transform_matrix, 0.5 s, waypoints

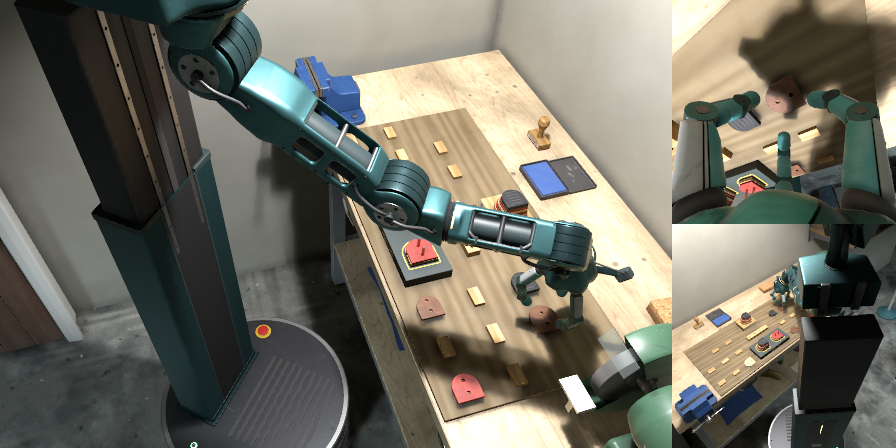R 637 126 920, -1 -1 -100, -34 -94 1, 64, tips 0 -40 152, 34 20 152, -35 20 152. Base. Camera 550 -613 1870, -28 60 -75, 91 41 -1
matrix: 0.941 -0.338 -0.010 0.637 -0.338 -0.941 -0.005 0.126 -0.008 0.008 -1.000 0.920; gripper: 0.064; thumb: 0.000 -0.040 0.152; index: 0.034 0.020 0.152; middle: -0.035 0.020 0.152
base: 0.000 0.000 0.000

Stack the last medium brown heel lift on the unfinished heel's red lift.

matrix: 0.941 -0.338 0.001 0.637 -0.338 -0.941 0.000 0.127 0.001 0.000 -1.000 0.888; index: 0.034 0.019 0.152; middle: -0.034 0.019 0.152
